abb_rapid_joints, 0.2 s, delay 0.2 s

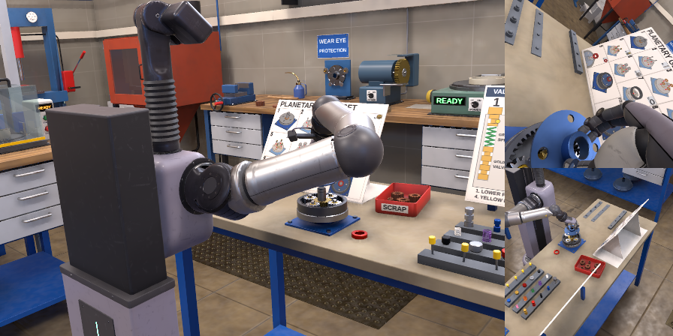R joints 151 69 49 125 -68 -57 4, 414 -136 928, 0 0 -100, 71 71 0, 29, tips 13 18 104, 20 59 105, 6 59 105, -9 35 47. Torso joints 606. Base. Camera -599 -863 1268, 71 66 -24, 67 -74 -6
MoveAbsJ [151.2,69.4,48.6,124.7,-67.5,-56.9,4.4], vmax, fine, tool0;
g_MoveTo 28.6;
Set_thumb [12.9,17.9,104.5];
Set_index [20.0,58.9,105.4];
Set_middle [5.6,59.3,105.2];
Set_ring [-8.6,35.4,47.0];
Set_torso [605.6];
Set_base [0.0,0.0,0.0];

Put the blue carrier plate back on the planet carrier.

MoveAbsJ [151.5,71.7,47.5,124.4,-68.2,-58.4,2.2], vmax, fine, tool0;
g_MoveTo 13.6;
Set_thumb [14.8,38.8,98.7];
Set_index [18.8,48.6,103.1];
Set_middle [5.4,49.7,102.1];
Set_base [0.0,0.1,0.0];
